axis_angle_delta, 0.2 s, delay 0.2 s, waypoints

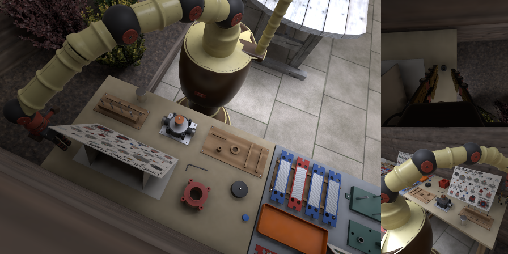R 718 -445 845, 1 0 -100, 0 -100 0, 36. Base. Camera 827 124 1756, -41 -9 -91, -39 92 8

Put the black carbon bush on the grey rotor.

position: 0.5 0.2 -1.4; rotation: -0.15 0.40 0.90 0.6
base: 0.1 0.0 0.0
